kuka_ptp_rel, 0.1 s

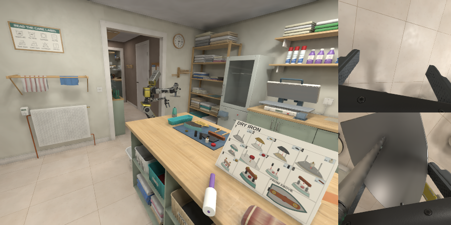R joints 97 44 -79 101 98 -104 88, 440 -192 975, 0 0 -100, -50 -86 0, 104. L joints 8 21 -13 100 -145 81 -149, 446 193 657, 29 -30 -91, 19 -91 36, 110. Torso joints 323. Base. Camera -610 -2605 1440, 35 89 -29, 94 -35 4

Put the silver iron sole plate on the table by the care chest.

R: GRIP(88.0)
L: PTP_REL {A1 0.05, A2 -0.04, A3 -0.05, A4 -0.09, A5 -0.04, A6 -0.03, A7 0.00}
SET_base({forward 29.6, left -0.8, turn_left -3.50})
